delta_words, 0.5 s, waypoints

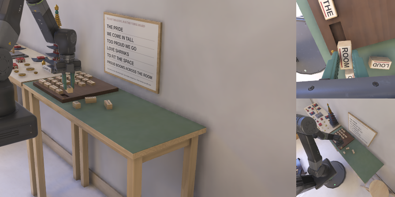R -346 513 1564, 0 100 0, 88 0 47, 23. Base. Camera 1324, 1 34 94, 100 -3 0

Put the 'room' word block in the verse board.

R left 27 down 10 away 20 ccw 12 close 13 B500501500
